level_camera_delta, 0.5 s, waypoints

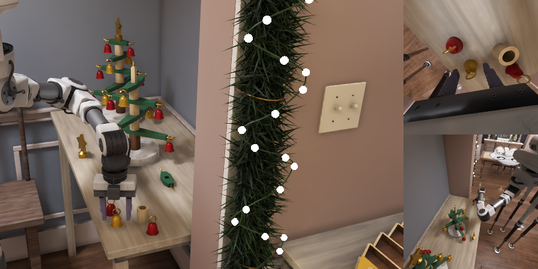R -205 769 1138, 0 100 0, 100 0 4, 56. Base. Camera 800, 2 41 91, 100 -4 0

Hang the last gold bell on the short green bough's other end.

R501514500500500500500 B500500500
